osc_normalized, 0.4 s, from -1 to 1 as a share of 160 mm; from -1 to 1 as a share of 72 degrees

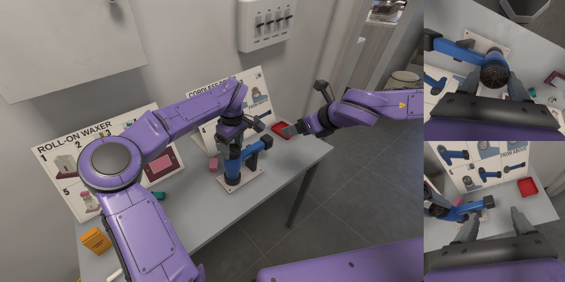R 507 -92 235, 65 23 -72, 33 -94 0, 70. L 515 115 175, 0 0 -100, -61 80 0, 58. Base. Camera 58 213 640, 74 -5 -67, -15 -99 -8

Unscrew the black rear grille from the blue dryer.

[0.000, 0.000, 0.000, 0.000, 0.000, 0.000, -0.49, -0.002, 0.005, 0.002, -0.002, 0.000, 0.662, -0.02, 0.000, 0.000, 0.000]
